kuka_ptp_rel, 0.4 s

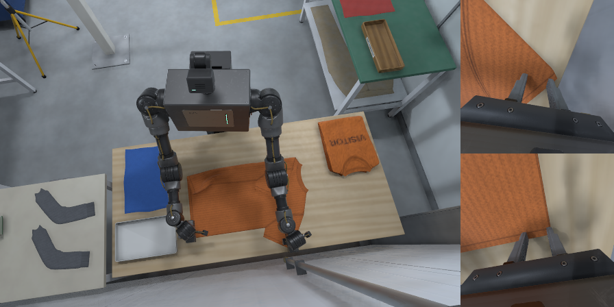R joints 37 -7 -6 55 -40 -93 -51, 601 -120 30, 0 0 -100, 99 16 0, 38. L joints 41 7 10 48 20 -89 67, 630 403 30, 0 0 -100, 99 16 0, 40. Torso joints 795. Base. Camera 660 162 1590, -32 -6 -95, -3 100 -5

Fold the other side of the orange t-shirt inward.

R: PTP_REL {A1 0.19, A2 0.44, A3 -1.34, A4 -1.56, A5 0.81, A6 1.85, A7 0.03}
L: PTP_REL {A1 0.01, A2 -0.15, A3 0.56, A4 -1.36, A5 -0.29, A6 1.47, A7 -0.01}
